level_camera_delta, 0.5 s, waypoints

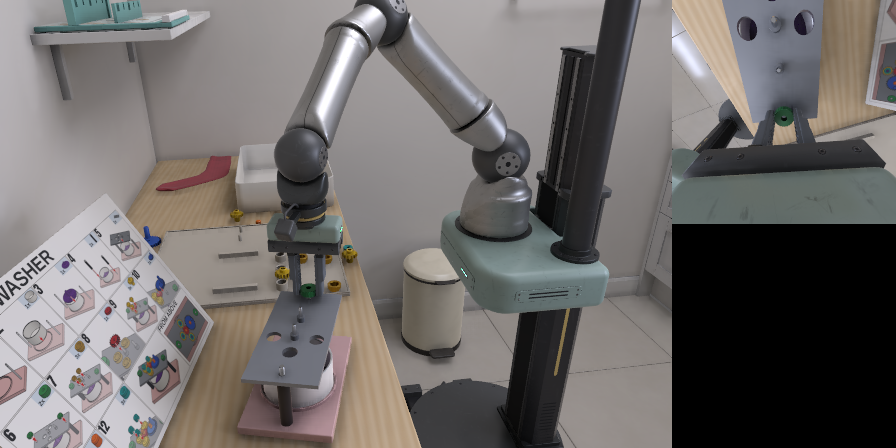R -57 448 720, 0 100 0, -99 0 15, 26. Base. Camera 1372, -1 42 91, 100 3 0

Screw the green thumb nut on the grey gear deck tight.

R501502500500500500515 B500500500
